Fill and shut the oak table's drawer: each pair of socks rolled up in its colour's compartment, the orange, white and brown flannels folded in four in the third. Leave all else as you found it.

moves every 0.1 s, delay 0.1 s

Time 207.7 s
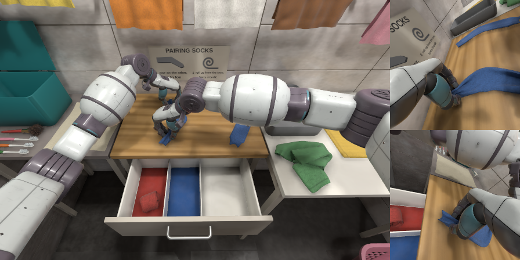C547 R472636370501600499411501545016t521539653i530575655m506577654e602568322 L471637418499600503413500451021t522462653i530422654m506421654e405605306 E500548

hold
R500502500t500499500m500499500 Lt500501500
R500501500t499500500i500500501
Rt500501500 Lt500501500
Rt500501500 Lt500500501
Rm500499500 L499500500
Rt500501500i500499500m500498500
Li500501500m500502500
Lt500499499
Rt500501500 Li500502500
Rm500499500
hold
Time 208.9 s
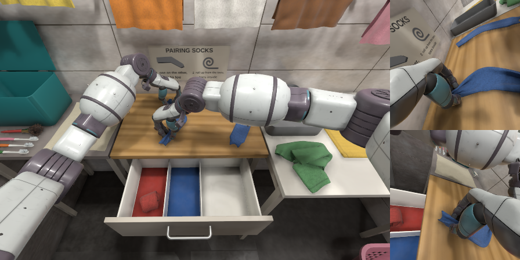C547 R472636370500600500411501545013t522541653i530574655m506575654e602568322 L471637418499600503413500451017t522461652i530423654m506423654e405605306 E500548

Ri500499499
R501501500t500501500 L501499500
R501500500
L501498501
R500498500 L500498501
L500497500
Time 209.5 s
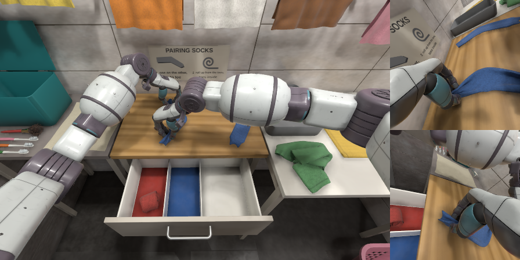C547 R472636370501600499411501545012t522542653i530573654m506574654e602567322 L471636418499600503413500451017t522461652i530424654m506423654e405605306 E500548

hold
hold
R500500500
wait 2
R500497500 L500497500501500501500
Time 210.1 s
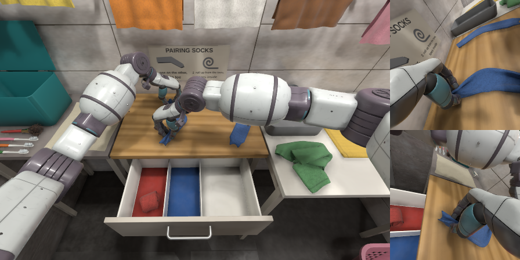C547 R472635370501600499411501545012t522542653i530573654m506574654e603567322 L471636418499600503413500451017t522461652i530424654m506423654e405605306 E500548

R500493500 L500494500
R500489500 L500490500502500501500
R500488499 L501488499502500501500
R500487500 L501486499502500502500
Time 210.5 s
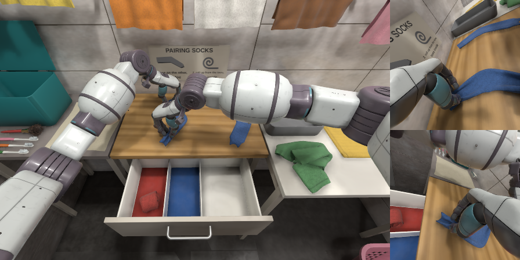C547 R472631370501600500411501545012t522542653i530573654m506574654e603565322 L471631418497600506413500451017t522461652i530424654m506423654e404604306 E500548

R501487500 L501486499502500502500
R502487500 L502487500503500501500t500502501
R501492500500500501500t500500501i500501501m500498500 L501492500t500498501i500503501m500504501
Rt500503501i500498501m500495500
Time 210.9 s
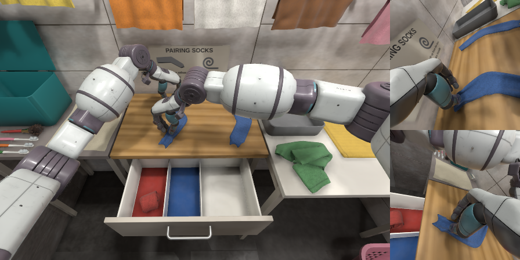C547 R472626370500600500411500545012t522542653i530574654m506574654e604563322 L471627418495600509413500451018t522461653i530424655m506423654e403603307 E500548

R500500500500500500500 Lt500495500i500505500m500505500
Rt500505500i500495500m500495500 Lt500495500i500507500m500506500
R500500500t500506500i500494500m500495500 Lt499495500i500506500m500506500
Rt500506500i500494500m500495500 Lt500496500i500506500m500505500
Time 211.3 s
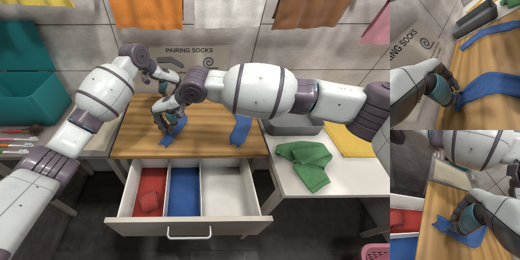C547 R472626370500600500411500545001t522547654i530569655m506568655e604563322 L471627418495600508413500451005t522456653i530431655m506431655e403603307 E500548

Rt500503500i500497500m500499500
R500501500t499495500i500505500m500506500 L500501500t500503500i500494500m500494500
R500502500t499491500i500509500m500511500 L499502500499500500500t500508500i500488500m500490500
R500503501t500488500i500512500m500512500 L499503500499500499500t500511500i500486500m500487500
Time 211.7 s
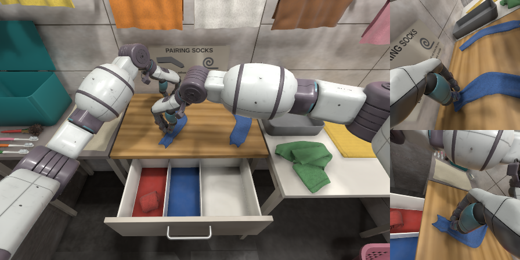C547 R472627370500600500411500545005t521545654i530571655m506571654e604564322 L471627418495600508413500451008t522457653i530428655m506428655e403603307 E500548

R500503501t500488500i500512500m500512500 L499503500499500499500t500512500i500488500m500488500
R500503500t500488500i500512500m500511500 L499503500498500499500t500511500i500489500m500489500
R501503500t500488500i500511500m500511500 L500503500t500511500i500489500m500489500
R501503500t500489500i500511500m500511500 L500503500t500511500i500489500m500489500
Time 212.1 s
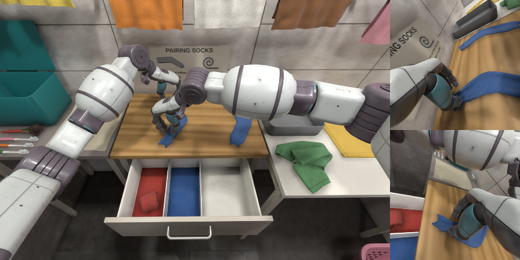C547 R472628370500600500411500545035t521531654i530586655m506586654e604564322 L471628418497600506413500451037t521470653i530413655m506413655e403603307 E500548

R500503500t500489500i500511500m500511500 L500503500499500500500t500512500i500489500m500489500
R500503500t500490500i500510500m500510500 L499502500498500499500t500510500i500491500m500491500
R500503500 L499502500t500506500m500495500
R501503500 L499503500499500499500
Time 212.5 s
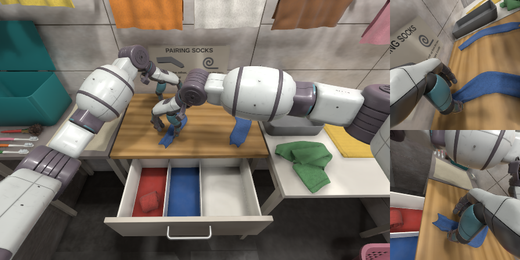C547 R472629370500600500411500545060t521518654i530599655m506599654e604565322 L471629418498600504413500451062t521483653i530401655m506401655e404603307 E500548

R500503500 L499503500
L499503500499500500500
R500501500
hold
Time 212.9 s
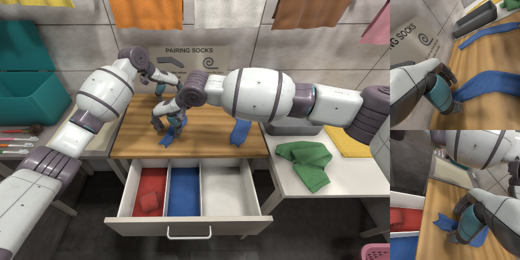C547 R472630370500600500411500545061t521517654i530599655m506599654e604566322 L470630418498600503413500451062t521483653i530401655m506401655e404603307 E500548

hold
hold
R500502500 L500501500
R500504501 L500504500
R500507500 L500507500
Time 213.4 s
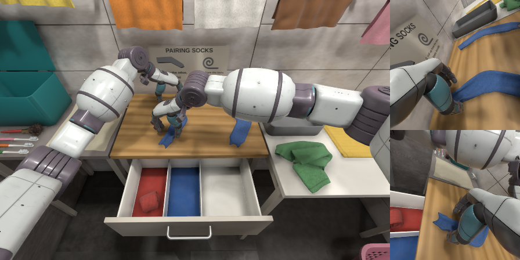C547 R473631370500600500411500545061t521517654i530599655m506599654e604566322 L470631418498600503413500451062t521483653i530401655m506401655e404603307 E500548

R500508500 L500509500
R500508500 L500510500
R500508501 L500509500
R500507500 L500507500
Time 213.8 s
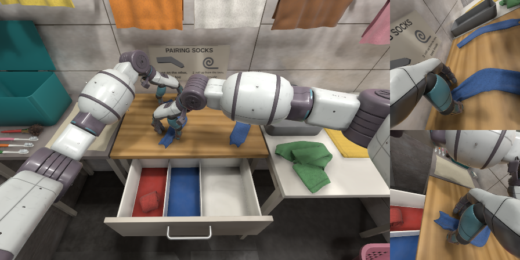C547 R473634370500600500411500545061t521517654i530599655m506599654e603568321 L470635418498600503413500451062t521483653i530401655m506401655e404605306 E500548

R500505500 L500505500
L500503500
R500501500
L500500500
